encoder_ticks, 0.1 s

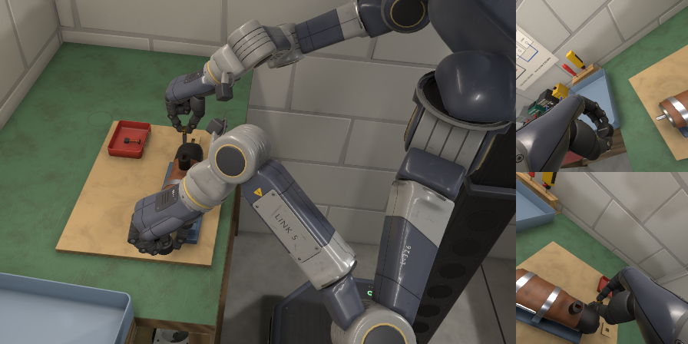R joints 11 58 -65 100 18 -102 63, 506 -7 1039, 6 -1 -100, 100 -5 6, 0, tips 15 38 124, 16 55 125, 7 45 63, -10 43 55, -22 42 50. L joints 65 55 -67 114 37 -93 36, 482 291 1044, 0 0 -100, -98 -18 0, 21, tips 15 -27 124, 24 -64 125, 6 -63 125, -10 -43 56, -22 -42 51. Torso joints 645. Base. Camera 338 762 1685, 1 -72 -70, -99 -8 8
2168,2703,1311,3182,2252,883,2764,0,15,38,124,16,55,125,7,45,63,-10,43,55,-22,42,50,2786,2671,1289,3342,2474,991,2453,21,15,-27,124,24,-64,125,6,-63,125,-10,-43,56,-22,-42,51,645,0,0,2048

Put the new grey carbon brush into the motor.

2139,2690,1303,3158,2233,899,2786,0,17,51,120,18,42,120,7,45,62,-10,44,55,-22,42,50,2786,2671,1289,3343,2474,990,2454,6,17,-48,117,22,-55,122,6,-54,122,-10,-43,55,-21,-41,51,645,0,0,2048
